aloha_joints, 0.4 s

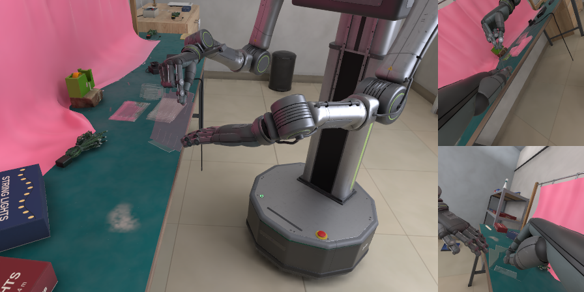R joints 5 6 111 39 -49 -9, 630 -161 873, 42 48 -77, 83 13 54, 0, tips 18 47 149, 20 62 150, 8 53 76, -12 51 68, -26 49 62. L joints 28 1 75 47 -80 -73, 659 55 762, 14 -18 -97, -16 97 -20, 35, tips 66 -123 88, 32 -170 115, 5 -182 121, -21 -172 116, -47 -146 101. Torso joints 764. Camera 1132 518 1232, -59 -61 -52, -73 68 3
[0.489, 0.011, 1.317, 0.813, -1.399, -1.276, 0.31, 0.066, -0.123, 0.088, 0.032, -0.170, 0.115, 0.005, -0.182, 0.121, -0.021, -0.172, 0.116, -0.047, -0.146, 0.101, 0.086, 0.112, 1.941, 0.684, -0.854, -0.157, 0.00, 0.018, 0.047, 0.149, 0.020, 0.062, 0.150, 0.008, 0.053, 0.076, -0.012, 0.051, 0.068, -0.026, 0.049, 0.062, 0.764]

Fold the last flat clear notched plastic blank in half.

[0.488, 0.011, 1.319, 0.814, -1.400, -1.275, 0.31, 0.067, -0.123, 0.088, 0.032, -0.170, 0.116, 0.005, -0.183, 0.122, -0.021, -0.172, 0.116, -0.047, -0.146, 0.101, 0.347, 0.186, 1.959, 0.527, -1.395, 0.230, 0.00, 0.018, 0.060, 0.145, 0.021, 0.054, 0.147, 0.008, 0.053, 0.076, -0.012, 0.051, 0.068, -0.025, 0.049, 0.062, 0.764]
